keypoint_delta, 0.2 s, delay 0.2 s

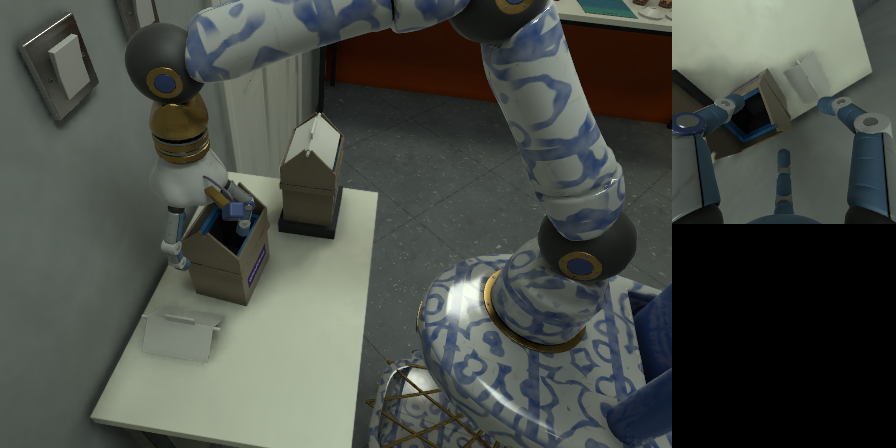R -165 458 392, -5 100 0, -96 -5 -28, 90, tips 0 -58 147, 44 25 147, -44 25 147. Camera 656, 4 74 68, 100 -6 0

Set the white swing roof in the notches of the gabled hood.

R475566451448503493516494504t500515500i483490500m517491500
